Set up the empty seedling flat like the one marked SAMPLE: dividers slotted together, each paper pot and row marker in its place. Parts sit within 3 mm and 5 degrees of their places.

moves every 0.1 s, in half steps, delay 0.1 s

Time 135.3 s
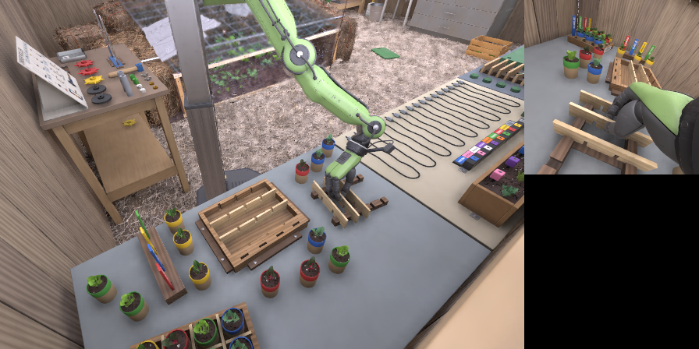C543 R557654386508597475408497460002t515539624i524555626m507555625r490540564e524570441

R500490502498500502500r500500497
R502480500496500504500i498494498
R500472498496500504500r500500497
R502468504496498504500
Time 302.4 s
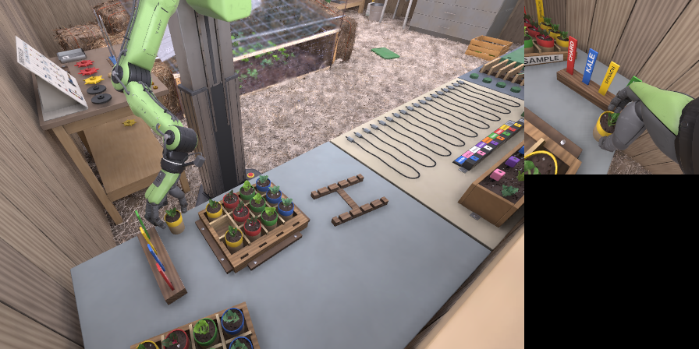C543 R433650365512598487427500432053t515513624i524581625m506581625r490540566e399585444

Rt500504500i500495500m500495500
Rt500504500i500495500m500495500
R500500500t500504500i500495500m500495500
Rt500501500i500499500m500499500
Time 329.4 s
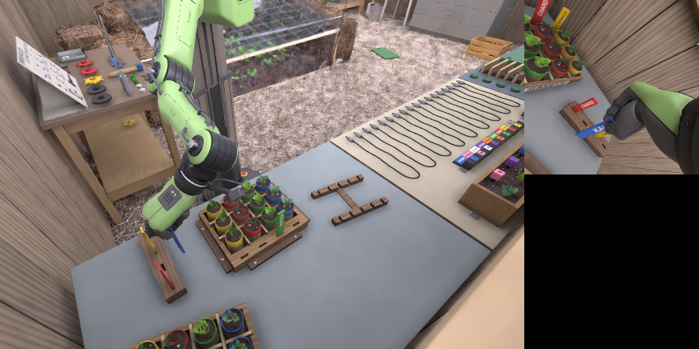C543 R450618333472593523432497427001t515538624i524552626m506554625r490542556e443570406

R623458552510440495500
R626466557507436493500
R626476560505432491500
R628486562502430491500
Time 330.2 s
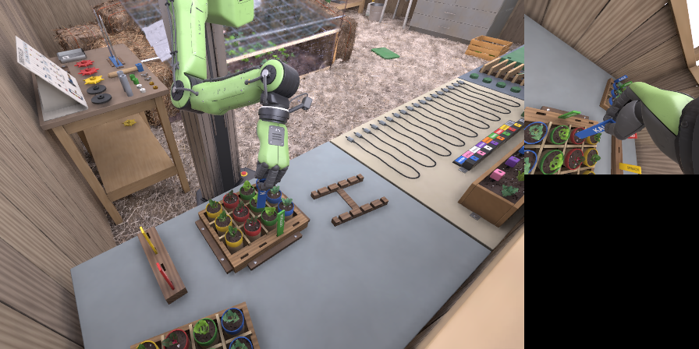C543 R502608357469595497523504403001t515538624i524552626m506554625r490542556e451585418

R578536522492456490500
R553534510493470493500
R533526503494482495500
R517514502497490497500
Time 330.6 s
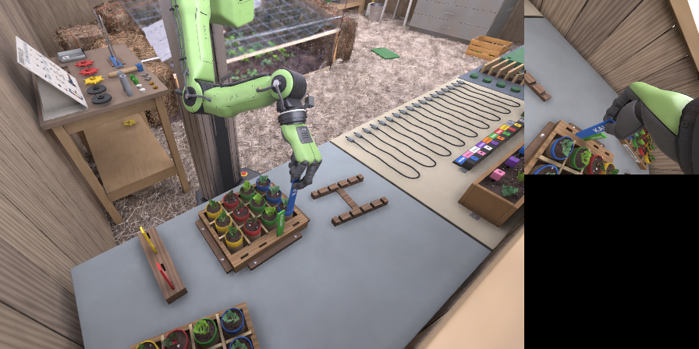C543 R519614362478596482555497416000t515538624i524552626m506554625r490542556e455591425

hold
hold
R500500500
R500498500
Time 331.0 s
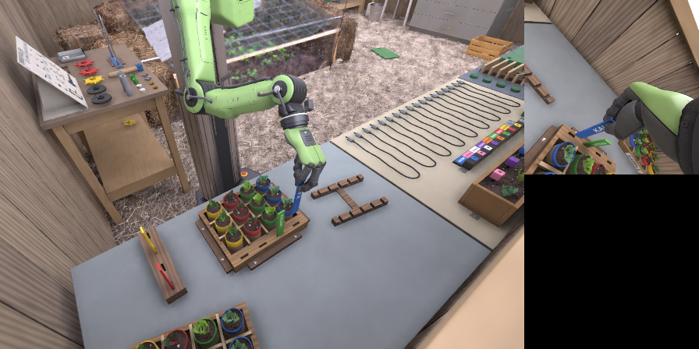C543 R522616362480596480558495419000t515538624i524552626m506554625r490542556e455592426

R500488500498502496500
R501472499497504494500
R500452500497506494500
R500434500496506496500
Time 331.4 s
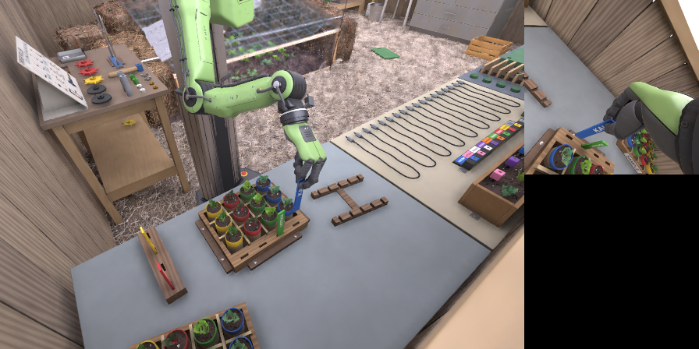C543 R522612362482596479556492418000t515538624i524552626m506554625r490542556e455592426

R501428499496506496500
R501430499497506497500
R500444500
R500464500499502501500
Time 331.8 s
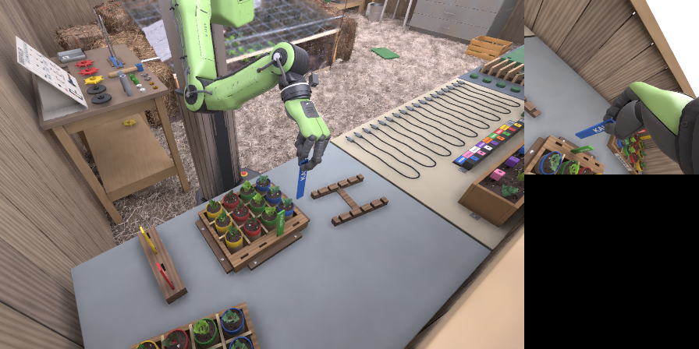C543 R522597362484596477553488416000t515538624i524552626m506554625r490542556e457588422

R500482500
hold
hold
hold
R500504500
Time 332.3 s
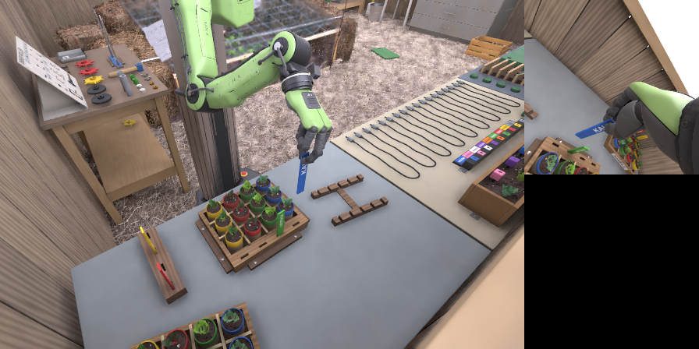C543 R522593362483596477552488416000t515538624i524552626m506554625r490542556e459587420

R500514500e499514501
R500528500e500530500
R501540501e500542500
R501548501e497546503
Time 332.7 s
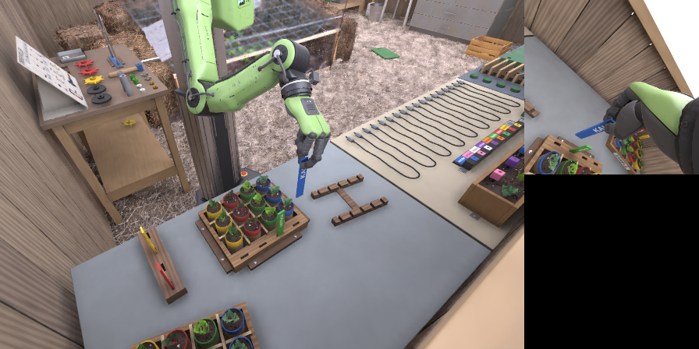C543 R522598362483596477552489416000t515538624i524552626m506554625r490542556e459590420

R501556501e496548504
R500548500t502511497i498493497m500496498r500501500e497546503
R500544500e500544500
R501542501e500544500
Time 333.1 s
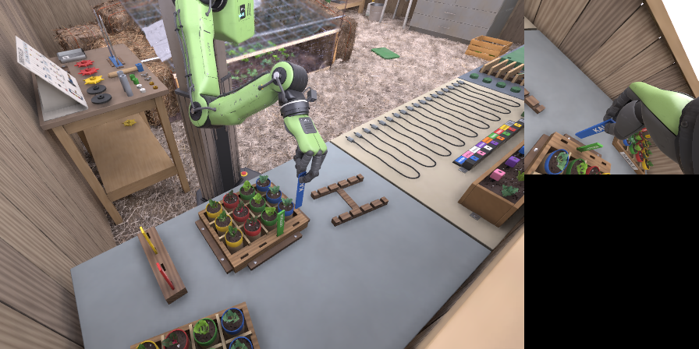C543 R522609362483596477552488416001t515537624i524552625m506554625r490543556e458600421

R501544501e500544500
R500544500e499544501
R500544500e499542501
R500540500e500542500
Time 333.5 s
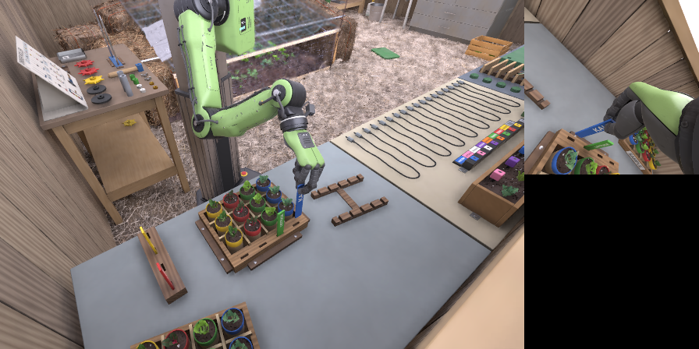C543 R522619362483596477552488416001t515537624i524552625m506554625r490543556e458610421

R501532501e503540497
R501518501e503526497
hold
hold
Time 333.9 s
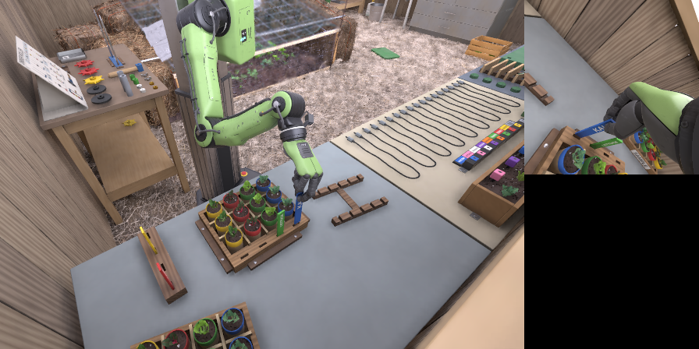C543 R522625362483596477552489416001t515537624i524552625m506554625r490543556e459618420

hold
hold
hold
R499506499501502501500
R497510497503502503500
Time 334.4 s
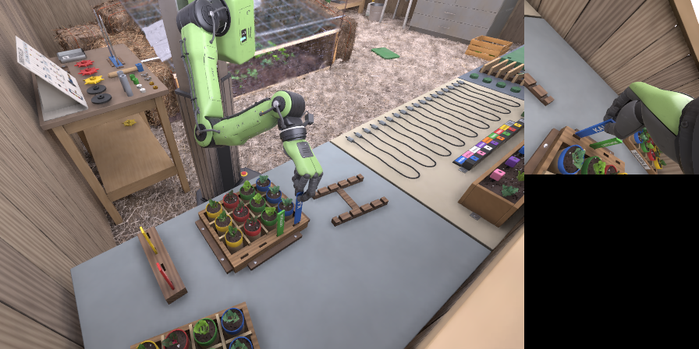C543 R522625362483596476552488416001t515537624i524552625m506554625r490543556e459618420

R500510497
hold
R500504500
R499506501
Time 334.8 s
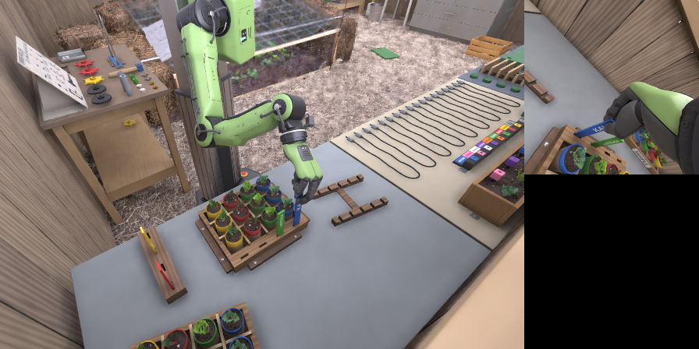C543 R522627361482596478552490415001t515537624i524552625m506554625r490543556e459618420

R500506500
R500506500
hold
hold
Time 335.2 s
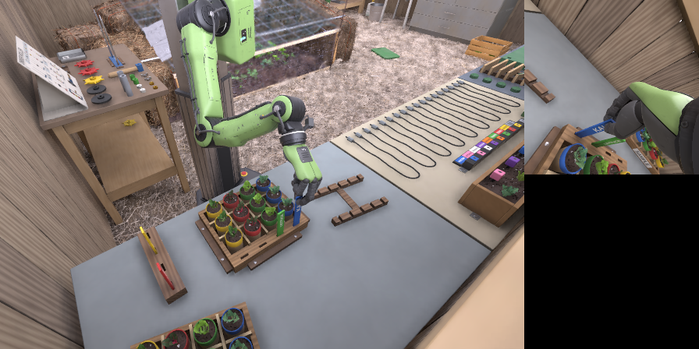C543 R521628361482596478552490415001t515537624i524552625m506554625r490543556e459618421

hold
R501504501
R501516501e503516500
R500528500e501530499
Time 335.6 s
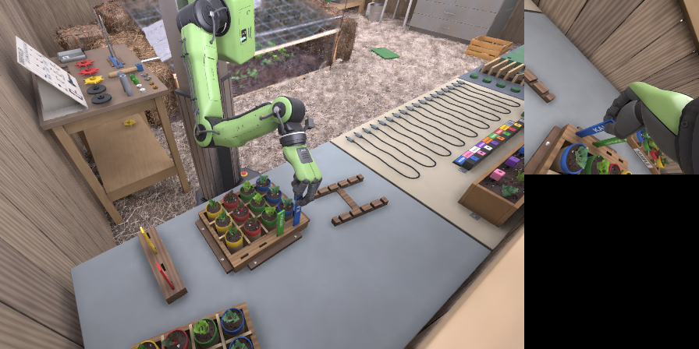C543 R522629361482596478552490415001t515537624i524552625m506554625r490543556e459618421

R500526500e501528499
R500512500e501512499
hold
hold
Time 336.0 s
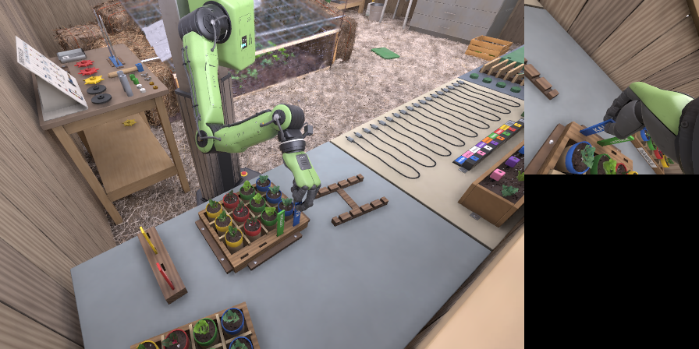C543 R521633361482596478552490415001t515537624i524552625m506554625r490543556e459624421

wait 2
Rt501507498i499496498m500498499
R501498501t500501500i500499500m500499500
Rt500499500i500501500m500501500
Rt500497500i500502500m500502500
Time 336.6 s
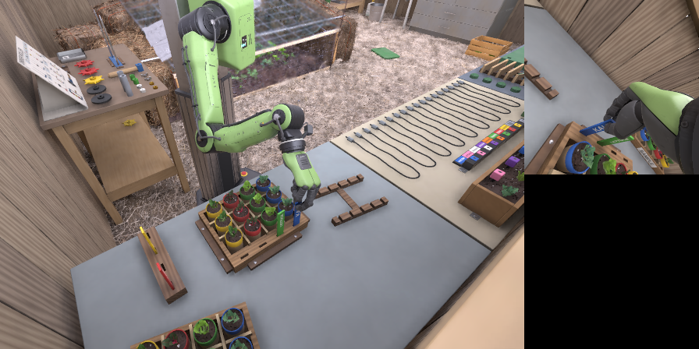C543 R521633361482596478552490415002t515537624i524553626m506555625r490543556e459623421

R500494500t500497500i500504500m500504500
R500486500t500494500i500509500m500507500r500499502
R500476500t500490500i500514500m500511500r500499505
R500472500t500492500i500511500m500509500r500499505
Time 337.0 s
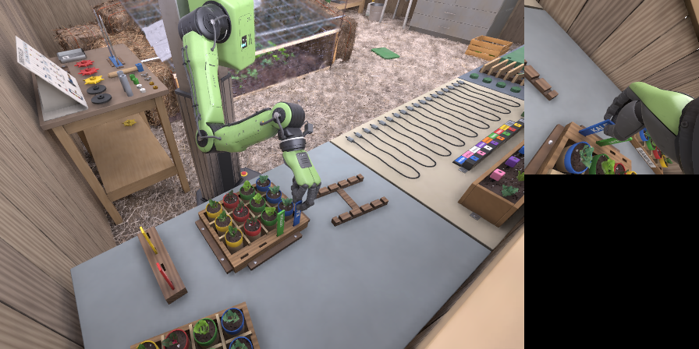C543 R521631361482596478552490415010t515533624i524557626m506559625r490543556e459623420

R500472500m500506500r500499506
R500472500500500500500r500499505
R500482500r500499504
hold
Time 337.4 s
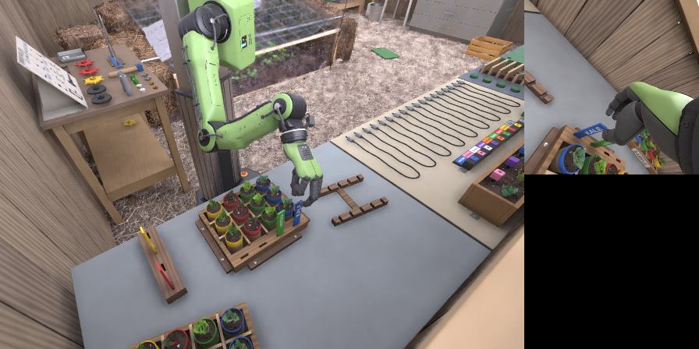C543 R522625361481596477551490415028t515525624i524568626m506568625r490541563e461621418

R500500500501500501500
Rr500500501
R500500500500500500500
hold
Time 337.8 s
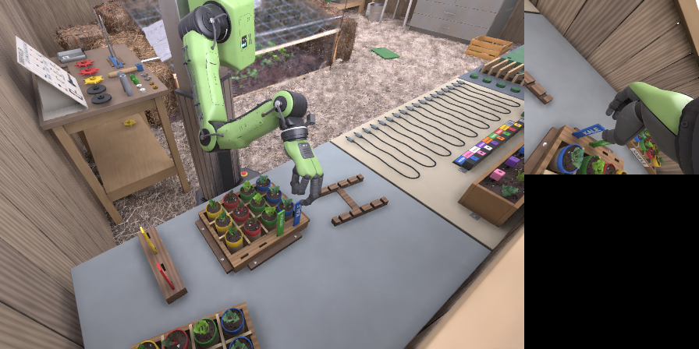C543 R522625361481596478551491415028t514525624i524568626m506568625r490540566e462621418

hold
hold
hold
R500498500
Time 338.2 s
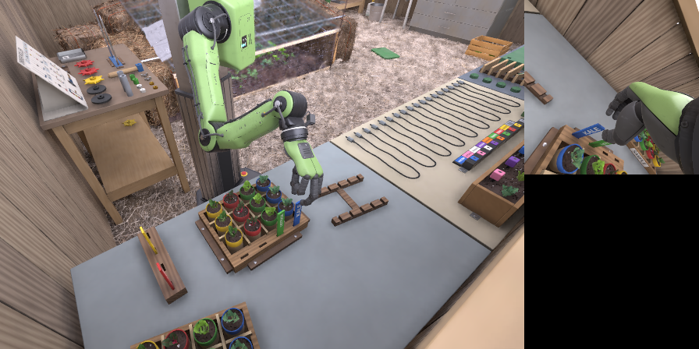C543 R522625361481596478551490415028t514525624i524568626m506568625r490540566e462621418

R500490500e500490500
R500478500e499478501
R499466501e499466501
R499458501e500460500
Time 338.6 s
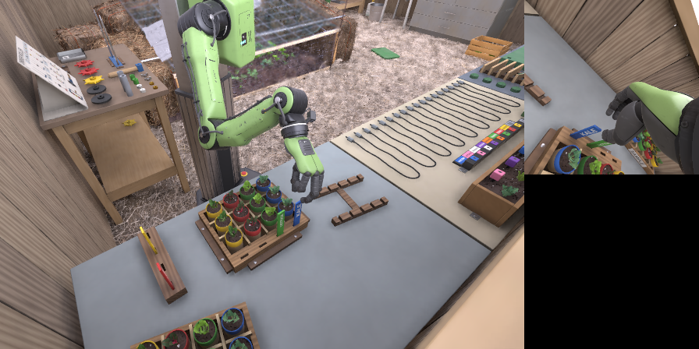C543 R522621361481596478551490415028t514525624i524568626m506568625r490540566e462618418

R500448500e503456497
R500450500e504456498
R500456500e500458500
R500458500e500458500
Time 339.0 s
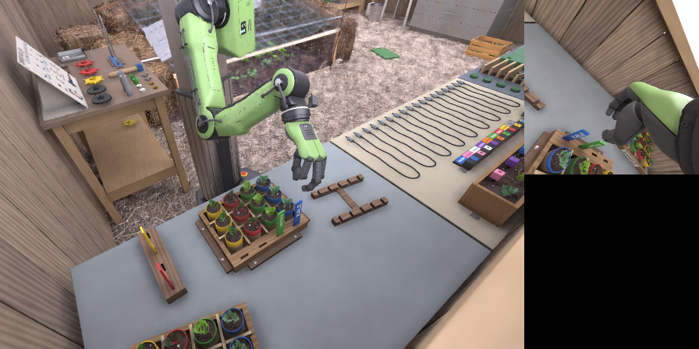C543 R521611361481596478551490415028t514525624i524568626m506568625r490540566e463609418

R500456500e500458500
R501458501e500458500
R501458501e500458500
R500458500e500458500
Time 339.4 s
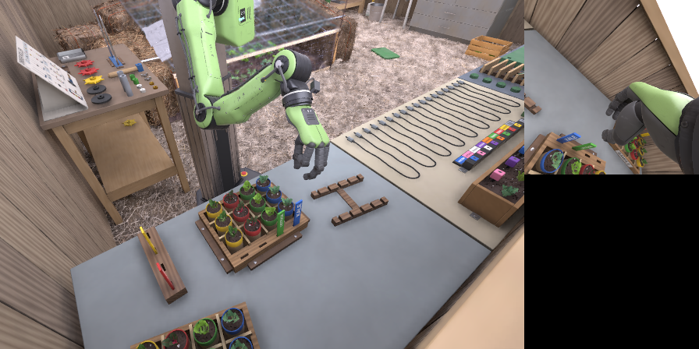C543 R522601361481596478551490415028t514525624i524568626m506568625r490540566e463599418

R499458501e499458499
R499458501e500458500
R500460500e499458501
R500458500e500456500
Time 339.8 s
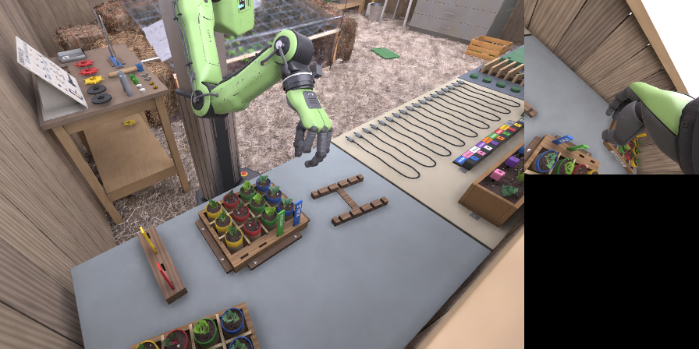C543 R522592361481596478551490415028t514525624i524568626m506568625r490540566e463590418

R500456500e500456500
R500456500e500458500
R500462500e499460501
R500474500e494466503
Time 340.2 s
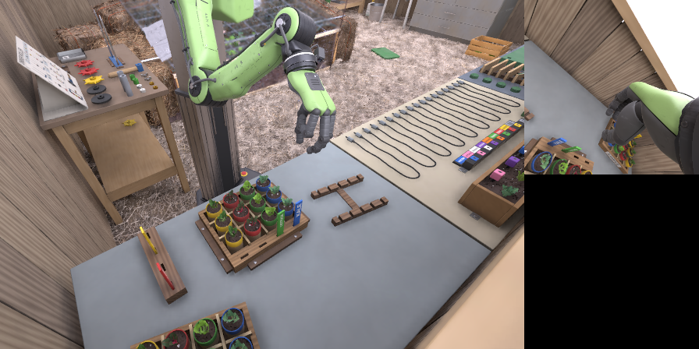C543 R522582361481596478551490415028t514525624i524568626m506568625r490540566e463580418

R500486500e496482502
hold
hold
hold
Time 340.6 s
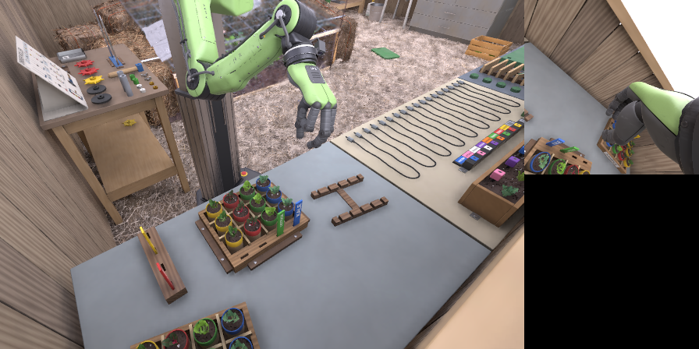C543 R521580361481596478551490415028t514525624i524568626m506568625r490540566e462576418

hold
hold
R490506496503504503500
R475514491506510505500
R460522485509518508500
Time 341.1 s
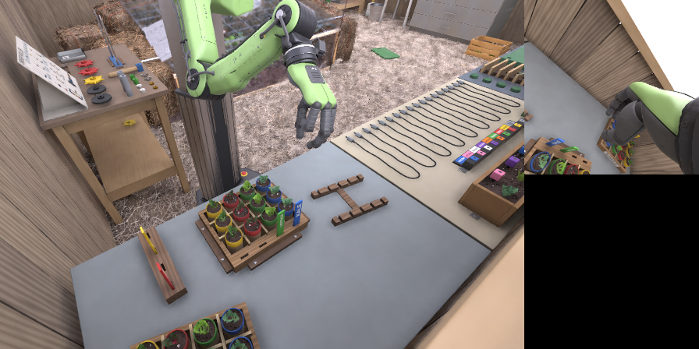C543 R521580361480596479550491414028t514525624i524568626m506568625r490540566e462576418

R442530477512526514500
R422542470516536518500
R405552465518544519500
R393558463517550520500
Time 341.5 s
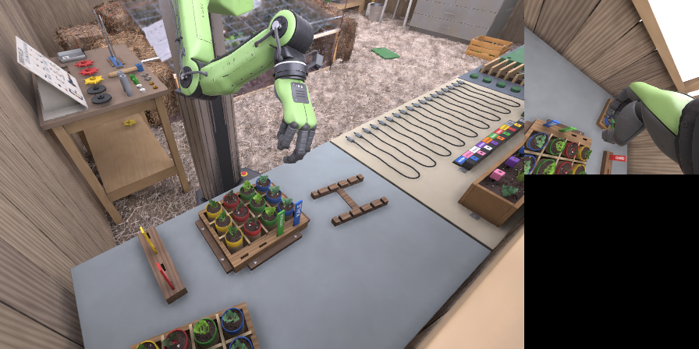C543 R508587357468595493533504406028t514525624i524568626m506568625r490540566e458574415

R385560463517554520500
R382558466512556519500
R381554468506556517500
R380554472502556515500
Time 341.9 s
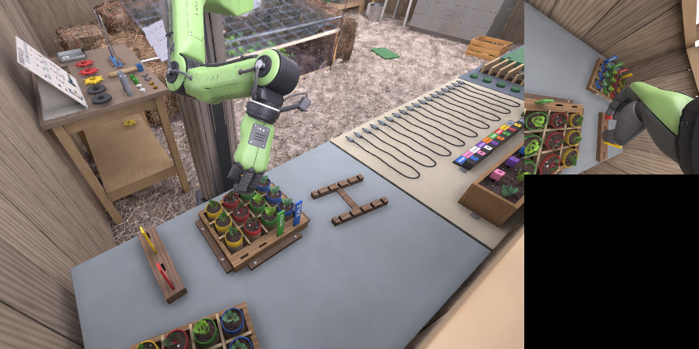C543 R484600350457588520492518402028t514525624i524568626m506568625r490540566e451570411

R377554475499556516500
R376552476495554514500
R376550479488552513500
R380548483484548512500
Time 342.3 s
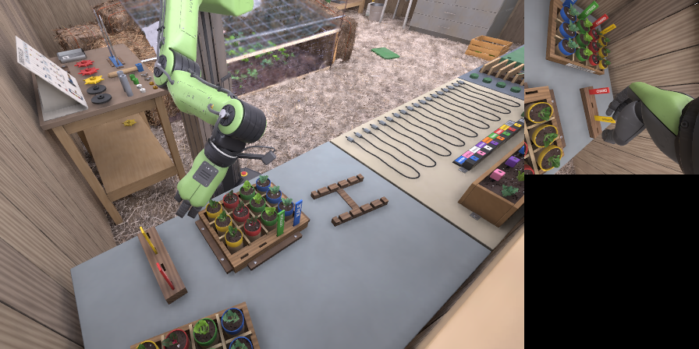C543 R457612344460583538450515415028t514525624i524568626m506568625r490540566e446566408

R388544487481544509500
R407536489482534508500
R427528494485526505500
R452522497487518502500
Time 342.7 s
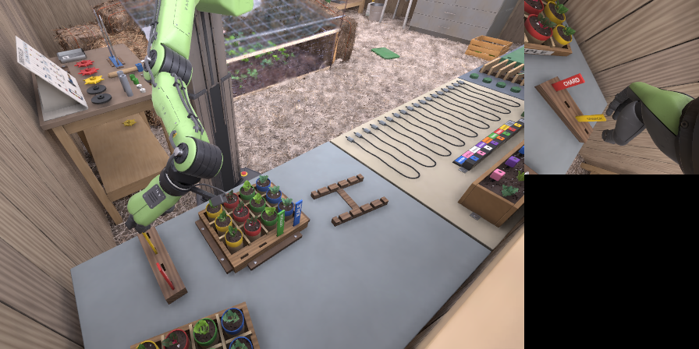C543 R433622341467586540424501435028t514525624i524568626m506568625r490540566e442563406

R469514499490510502500
R484506499496504502500
hold
hold
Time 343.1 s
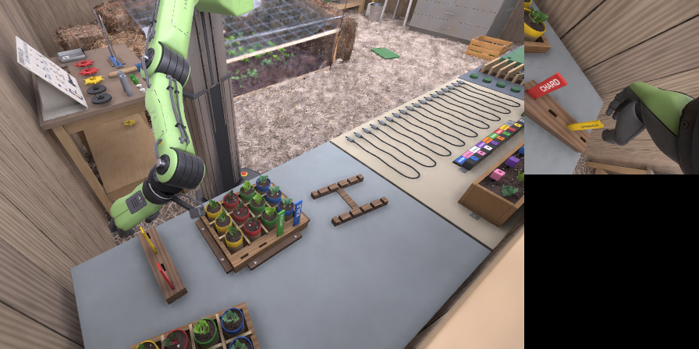C543 R425626341469588537418496443028t514525624i524568626m506568625r490540566e441562406

hold
hold
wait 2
R501510501499496499500t501505500i500495500m500495500
R503520503499494499500
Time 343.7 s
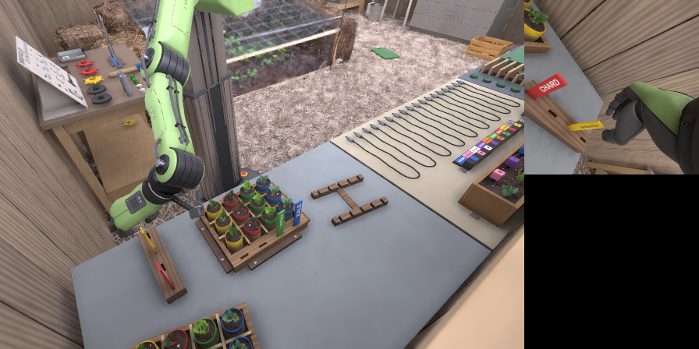C543 R425626340469588537418496442028t515525624i524568626m506568625r490540566e441562406

R503528503497496497500t500503500i500498500m500498500
R500532503496498496500t500507499i499496499m500497499r500500499
R499528501496498496500t500502500i500499500m500499500r500499500
R500520500t501505499i500496499m500497499r500500499
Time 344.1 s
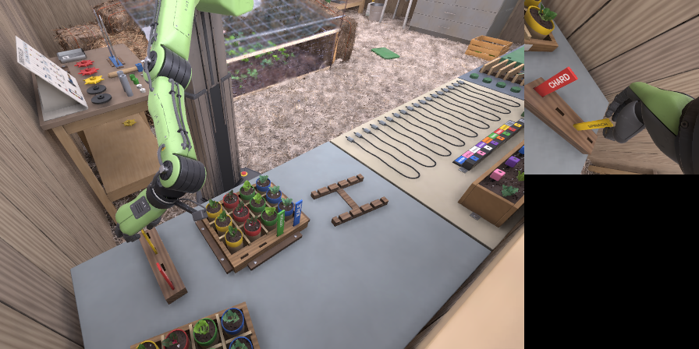C543 R426632341470589534420496440016t515532624i523563625m506563625r490540566e442564407

R500510500t500498500i500501500m500500501r500500501
R501504501497500500500i500501500
hold
R500500500500500500500
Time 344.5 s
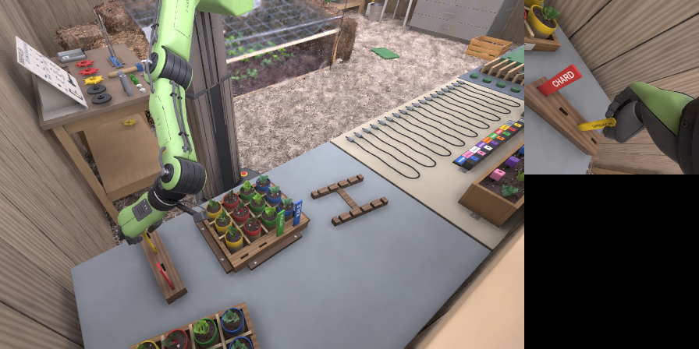C543 R426634341470590532420495440017t515531624i523563625m506563626r490540566e442565408

hold
R500498500
Rt500503500i500496500m500495499
Rt500504500m500494499
Ri500495500m500494499
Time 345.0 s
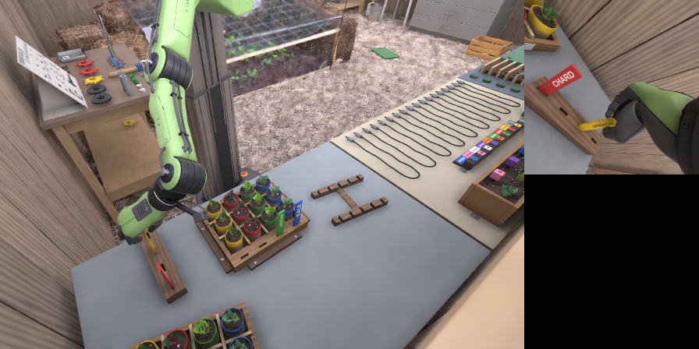C543 R426634341470590533420495440016t515531624i524562625m506562626r490540567e442565408

Rt500503500i500495500m500495500
Rt500503500i500495500m500496500
Rt500503500i500495500m500496500
Rt500503500i500495500m500496500
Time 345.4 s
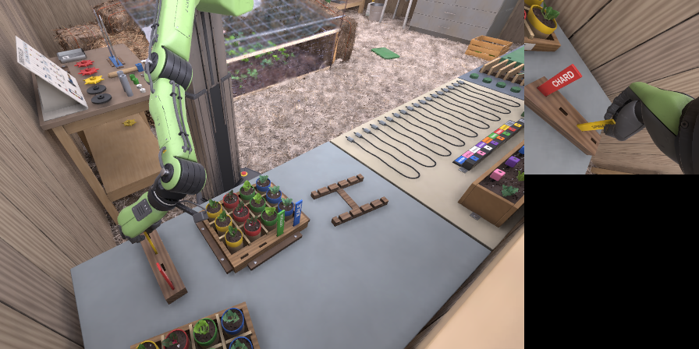C543 R426634341470590533420495440005t515535624i524556625m506555625r490540567e442565408

Rt500501500i500499500m500499500r500500499
Rt501507498i499498499m500498499r500500498
Rt501512496i499496498m499496497r500500497
Rt501512496i499495498r500500497
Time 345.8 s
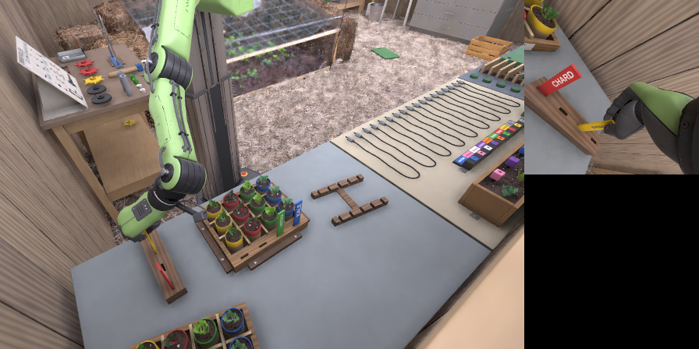C543 R426634341470590533420495440002t515536624i524554626m506553625r490540566e442565408

R500494500t501513496i499493497m499494497r500500497
R501486499501500501500t501512496r500500497
R501480499501502501500r500500497
R503474500501502501500i498494498r500500497
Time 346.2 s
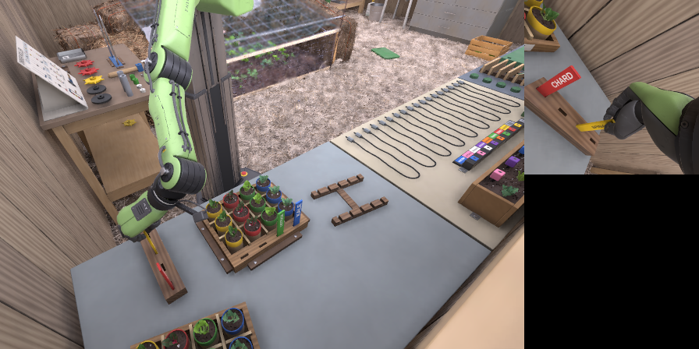C543 R426633341470589533420495440000t515538624i524553625m506553625r490540562e441565408

R507464498502502504500
R514458496502498504500m500494497r500501497
R537470495501484501500
R558484493500470497500
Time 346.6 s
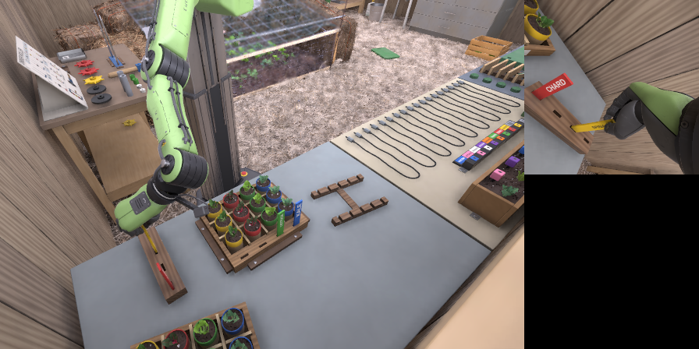C543 R427626340468588534420494440000t515538624i524553625m506553625r490541558e440564407

R564496498498464496500r500501499
R558498499498464496500
R542502498498472496500
R525502499500482497500r500501499
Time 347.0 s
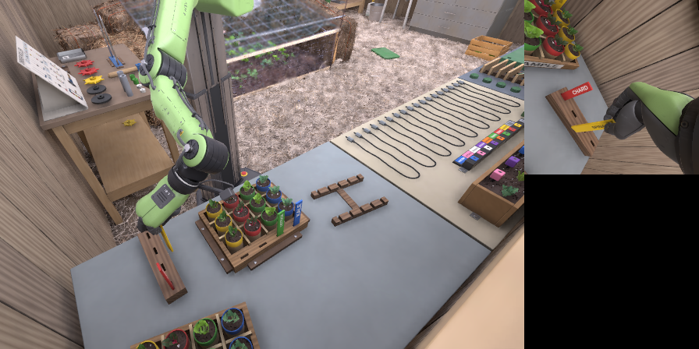C543 R439624339462589525437495423000t515538624i524553625m506553625r490542557e437567410

R513500498
R506500500
R503500500500498500500
hold
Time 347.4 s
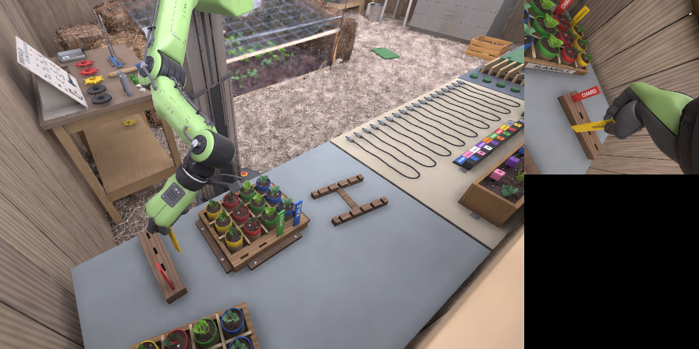C543 R443624338462590522443496418000t515538624i524553625m506553625r490543556e436568411

hold
B500500499
B500500489
B500500472
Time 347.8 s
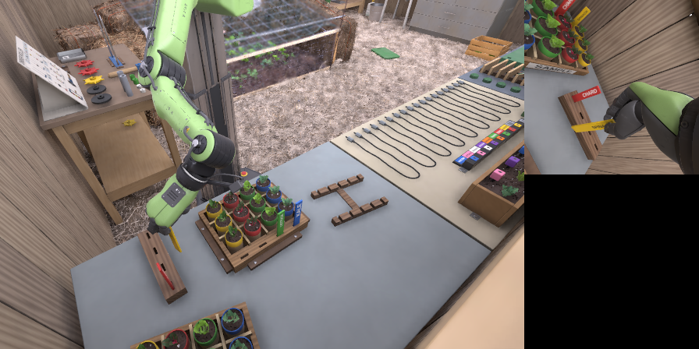C543 R443624338461590521444496417000t515538624i524553625m506553625r490543556e436568411

R496500502 B500500457
R494500500 B500500454
B500500464
B500500483
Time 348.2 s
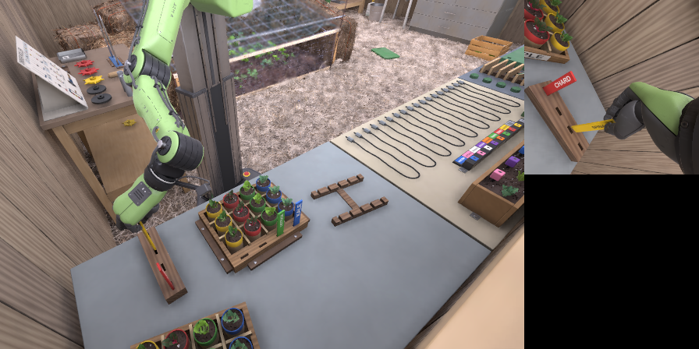C543 R423624341463590525435495424000t515538624i524553625m506553625r490543556e424568414

R507498500
hold
hold
hold
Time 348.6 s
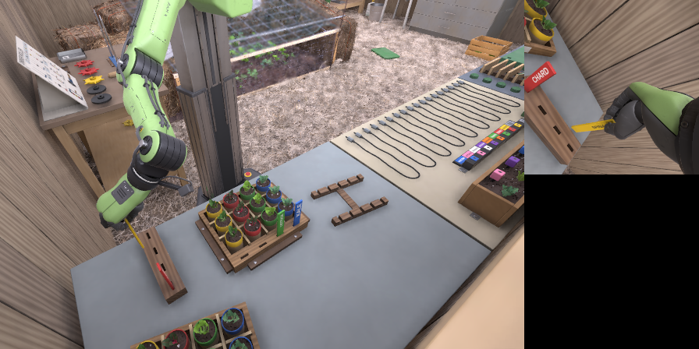C543 R418624342465590526433496426000t515538624i524553625m506553625r490543556e421568415

hold
hold
R502500501
hold
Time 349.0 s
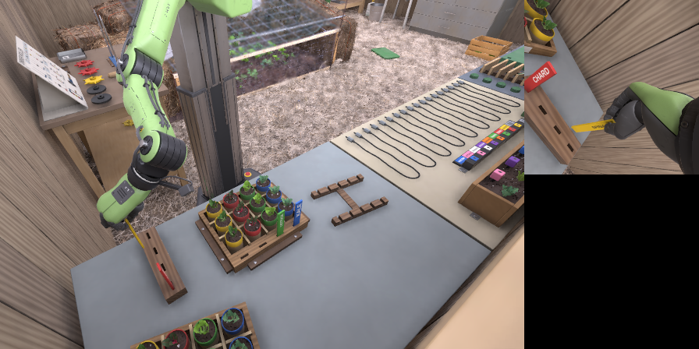C543 R418624342465590526433496426000t515538624i524553625m506553625r490543556e421568415

hold
hold
R509500497501494498500
R523498494501484498500
